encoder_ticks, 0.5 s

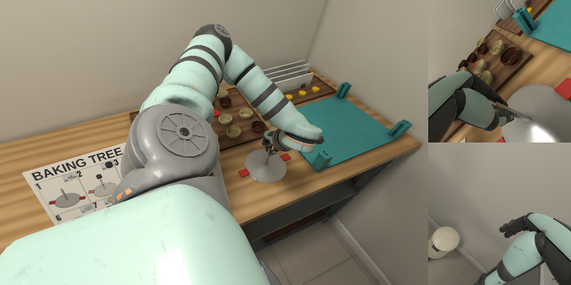R joints 5 90 26 92 -121 99 153, 402 -542 383, 0 0 -100, 100 0 0, 81, tips 13 -10 103, 18 89 104, 3 90 105. L joints 67 77 -95 120 -160 113 -61, 354 391 84, 0 0 -100, 0 -100 0, 0, tips 13 -30 104, 13 -49 106, 5 -37 53. Torso joints 363. Base. Head 67 48. Camera 36 71 611, 24 61 -75, 92 -39 -3
2109,3073,2345,3091,666,3178,3786,81,13,-10,103,18,89,104,3,90,105,2811,2924,970,3413,231,3329,1352,0,13,-30,104,13,-49,106,5,-37,53,363,0,0,2048,2814,2598

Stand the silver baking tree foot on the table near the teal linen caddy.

2110,3073,2345,3091,666,3178,3786,81,13,-10,103,18,89,104,3,90,105,2812,2924,970,3413,232,3330,1351,15,12,-20,104,12,-59,105,5,-36,60,363,0,0,2048,2814,2598
